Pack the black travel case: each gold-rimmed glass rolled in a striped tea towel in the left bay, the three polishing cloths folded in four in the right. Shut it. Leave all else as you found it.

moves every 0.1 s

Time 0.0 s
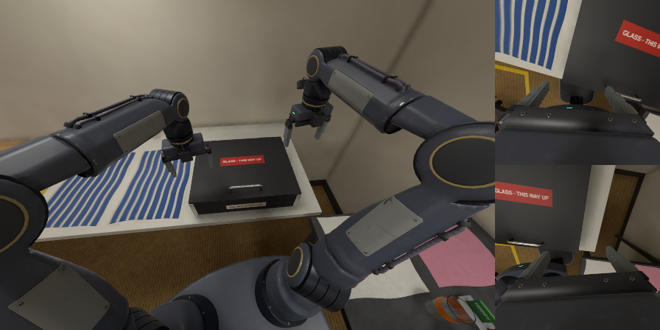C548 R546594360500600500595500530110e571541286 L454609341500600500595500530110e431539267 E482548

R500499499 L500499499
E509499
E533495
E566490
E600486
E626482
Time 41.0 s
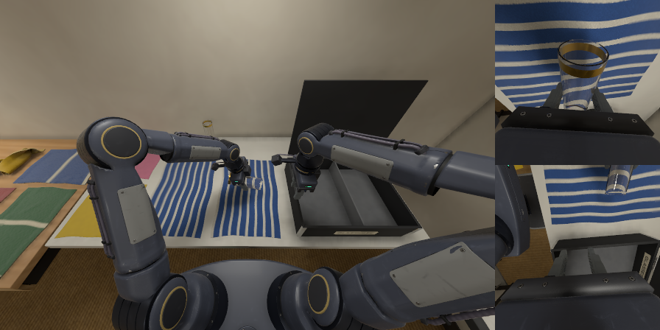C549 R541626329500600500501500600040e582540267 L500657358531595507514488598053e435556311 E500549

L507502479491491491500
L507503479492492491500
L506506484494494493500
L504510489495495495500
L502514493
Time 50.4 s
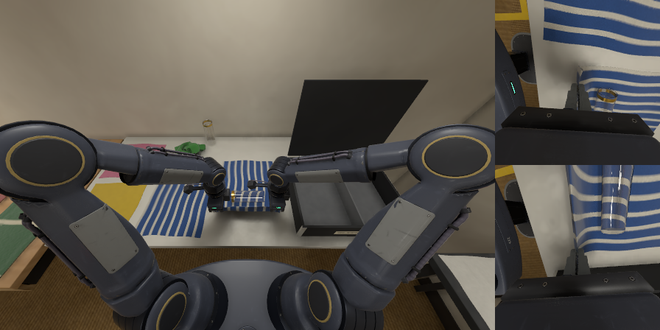C549 R525654328500600499501501600003e578549294 L473654328500600500500500600002e432542288 E500549

R500486521e501502504 L499487520
R500490522 L499490521
R500493523 L500492522
R500496524 L500496523
R500499524 L500499523e500508515
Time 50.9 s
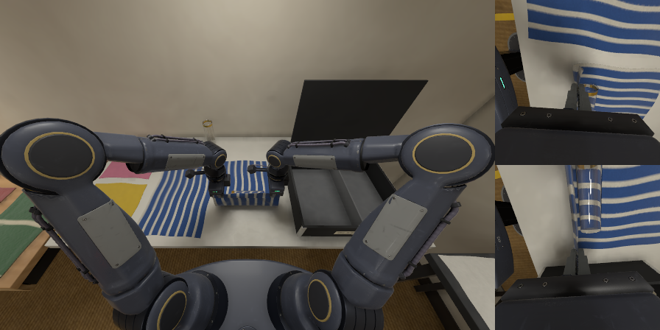C549 R525649341500600499501501600003e578551298 L473649340500600500500500600002e433543292 E500549

R500503522 L500502522
R500506521 L499505521
R500509519 L500508518
R500512517 L500510517
R500513513 L500512514
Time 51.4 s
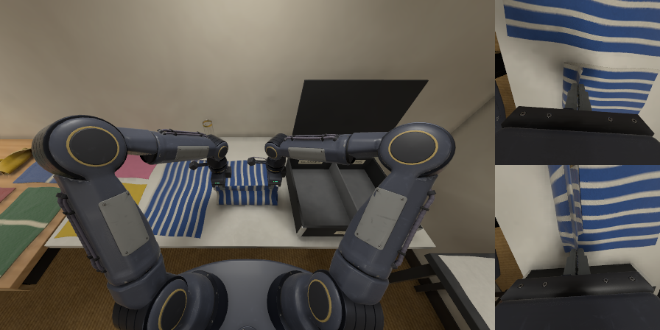C549 R525653352500600499501501600003e576557306 L473653351500600500500500600002e434548300 E500549

R500514510 L500514510
R500514506 L499514506
R500514503 L499514503
R500512499 L500512500
R500511497 L500510497
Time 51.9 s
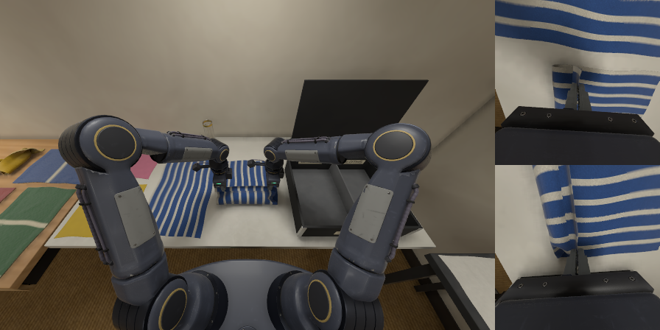C549 R525660355500600499501501600003e575561311 L473660354500600500500500600002e436552306 E500549

R500506497 L500505497
hold
L500500499
hold
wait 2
R500501500 L499501501
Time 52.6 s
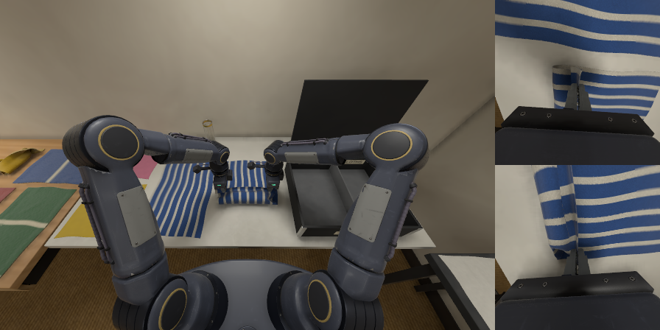C549 R525662354500600500501500600003e575561311 L473662354500600500500500600002e437552307 E500549

R500502502 L499502503
R500503504 L500503505
R501504505501500500510 L500504506500500500510
R501503506 L499503507
R500501506500500500523 L499501506501500500523
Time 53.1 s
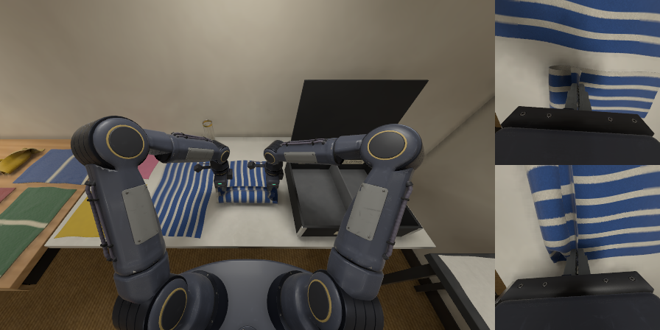C549 R525664356500600500501500600003e574563313 L473663356500600499500501600002e437554309 E500549

R500500506 L500500506
R500499506500500500520 L501499506500500500522
R500499507 L500499506
R500499507501500500503 L500499507
R499499509 L500499510
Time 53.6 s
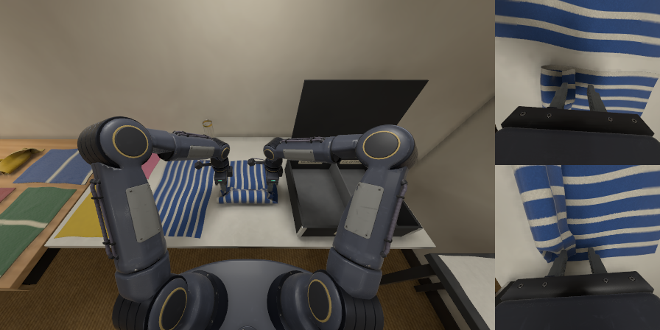C549 R525664360500600500501500600040e574564315 L473664360500600500500500600038e438555311 E500549

R499498513 L500498513
R500497515 L500497514
R500495515 L500495514501500500503
R500487511 L500487511
R501477506500500500512 L499478506
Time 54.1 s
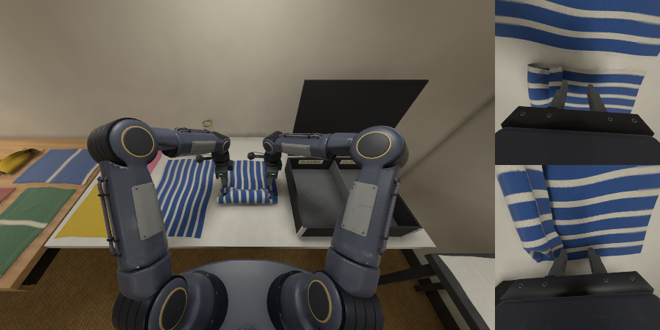C549 R525661368500600500501500600040e573566317 L473661368500600500500500600038e438557313 E500549

R505467502e505492492 L498471500e494493491
R509461500500500500534e508489487 L496469495e492490488
R515457498e509486483 L494469490e491487484
R517457497500499500532 L493472486
R516464497 L493477487
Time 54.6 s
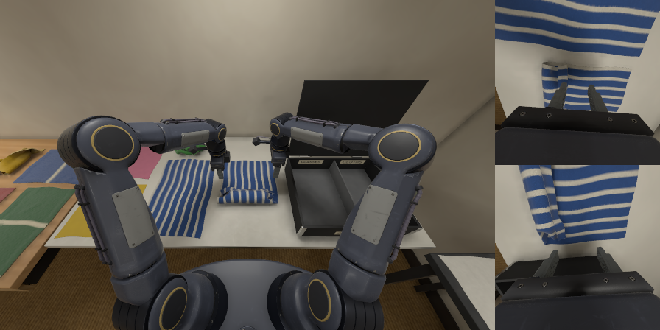C549 R530641368500600500500500600082e577559309 L471646365500600501500499600041e434551305 E500549

R512473497 L495483491
R506487498 L497492495
R501495499 L499497498
hold
hold
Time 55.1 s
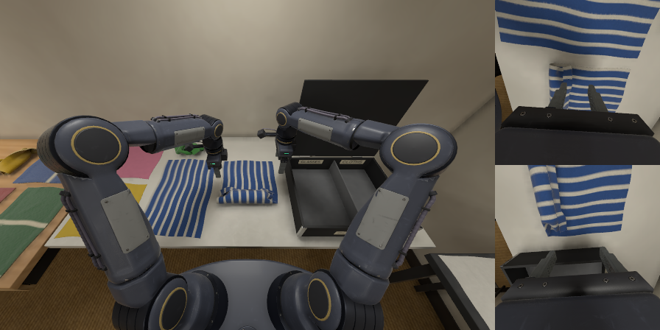C549 R534634368500600500500500600085e578557305 L469641363500600500500500600041e433549301 E500549

hold
hold
hold
L501500499
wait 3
L502500497500504501500
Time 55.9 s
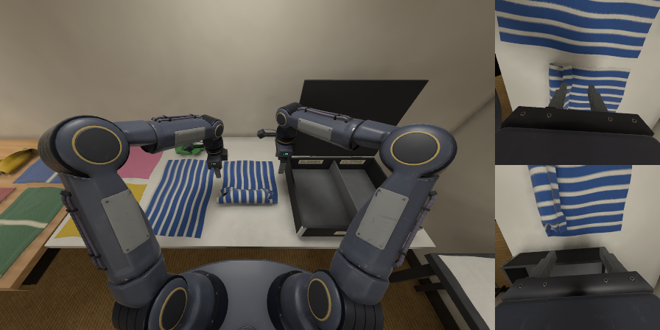C549 R534634368500600500500500600085e578557306 L470642363500600500501500600041e433549302 E500549

L504502495501508501503
L508504491502512502500
L510504489503515503506
L511504488503517503500
L511505488503517503503
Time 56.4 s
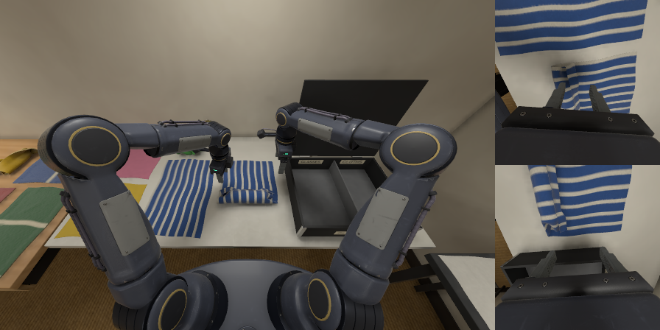C549 R534634368500600500500500600085e578557306 L474644359497600504523497597047e434548300 E500549

L511505488503517503500
L512505488503517503503
L511505488503516503500
L511505488503517503503
L511505489503517503500
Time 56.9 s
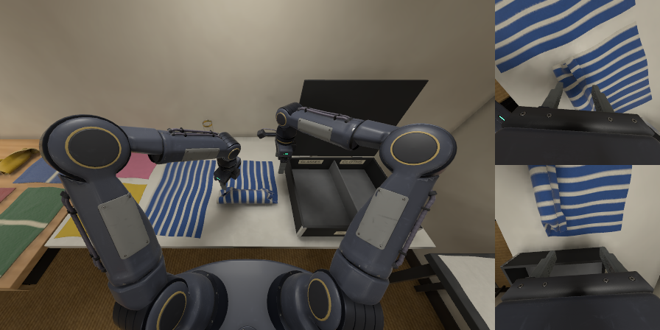C549 R534634368500600500500500600085e578557306 L480647352493599512555494583056e437546299 E500549

L512505489503517503503
L512505488503517503500
L511505488503516503500e502500501
L512505488503517503500
L512505488503517503505
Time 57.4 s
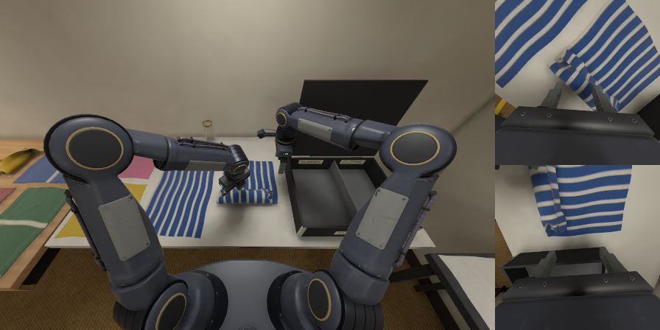C549 R534634368500600500500500600085e578557306 L487650347493598520579493561064e439546299 E500549

L512505488503517503500
L512505488503517502503
L512505488503517502500
L512505488503517503503
L512505488503517503500
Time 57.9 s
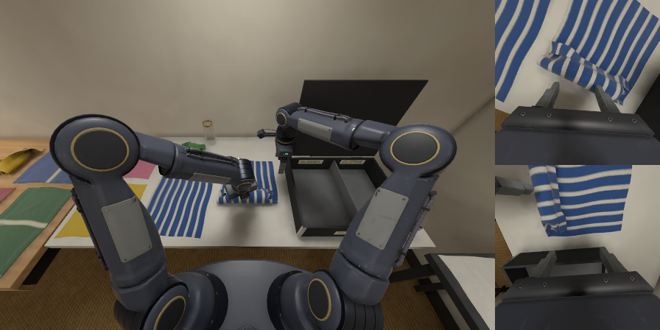C549 R534634368500600500500500600085e578557306 L493653341495596527594495534070e442545298 E500549

L512505488503517503503
L512505488503517503500
L512505488503517503500
L511507489503515503500
L509511491502513502500
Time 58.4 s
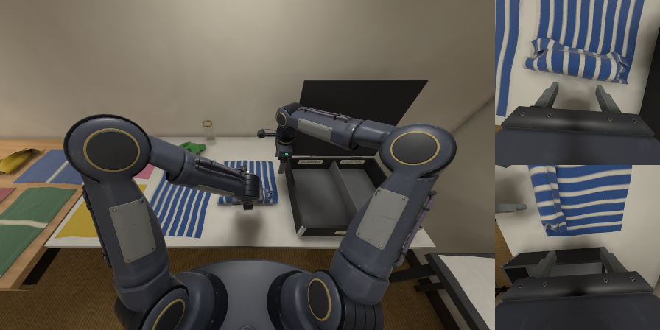C549 R534634368500600500500500600085e578557306 L500657335499594533600499504073e447545299 E500549

L505517496501508501500
L502522500501503500503
L500522502e512511515
L499518504
L499509505
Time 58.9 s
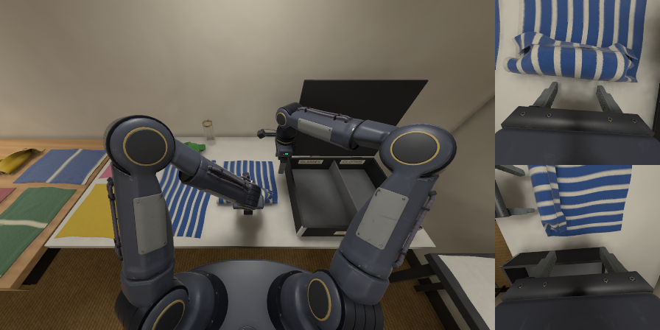C549 R533634368500600500500500600085e578557306 L500667336500594534600500500076e453550305 E500549

L500502505
L500497506
L499495508
L499493508
L499493507
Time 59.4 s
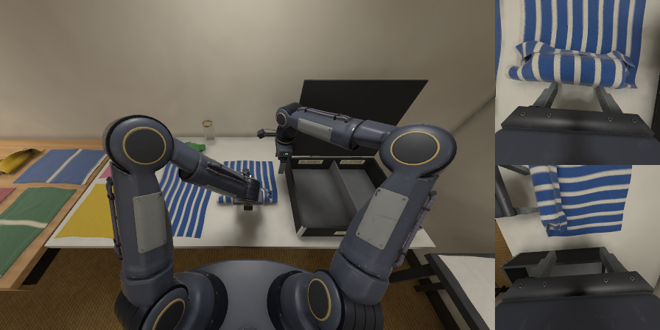C549 R534634368500600500500500600085e578557306 L500665340500594534600500500076e452550306 E500549

L500494507500500500497
L500494509500500500496
L500494511500500500509
L500493513
L499494513
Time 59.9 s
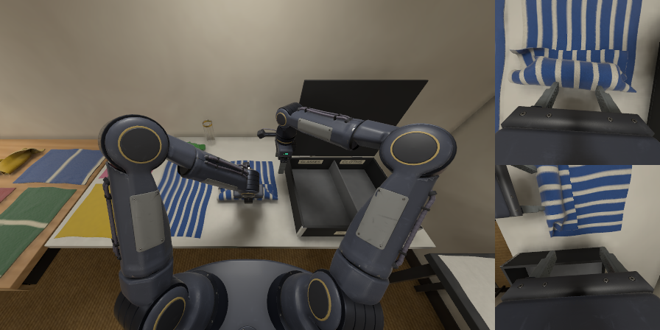C549 R533634368500600500500500600085e578557306 L501662346500594534600500499075e450551306 E500549

L499495514
L500496515
L500495517
L500496517
L499496517
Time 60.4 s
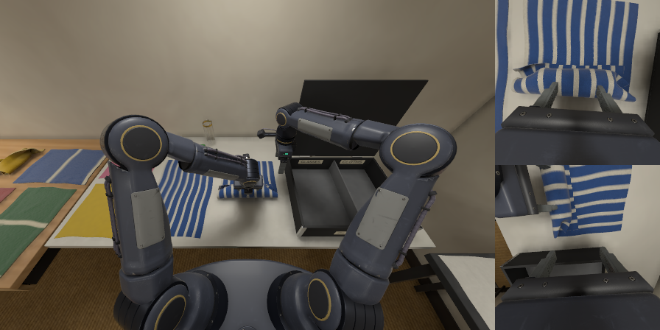C549 R534634368500600500500500600085e578557306 L501660355500594534600500500075e448553309 E500549

L500496516
L500497516
L499497516
L499498515
L500499514
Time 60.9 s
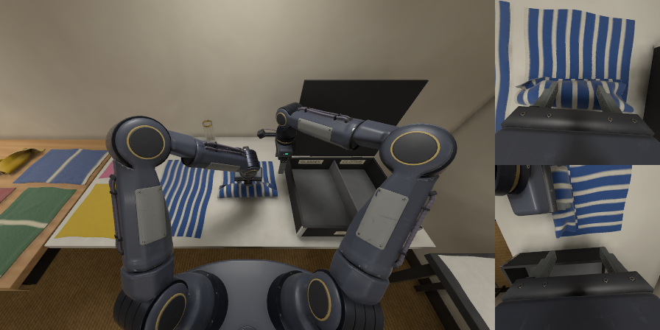C549 R534634368500600500500500600085e578557306 L501659364500594534600500500075e447555312 E500549

L500499512
L499499511
L499500511
L500501509
L500501507
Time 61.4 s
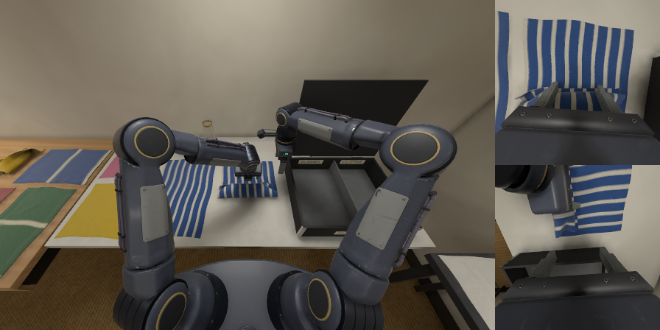C549 R534634368500600500500500600085e578557305 L501660370500594534600500499075e448558314 E500549

L499500504
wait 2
L500499499
L500498499
L500494496
L500490491
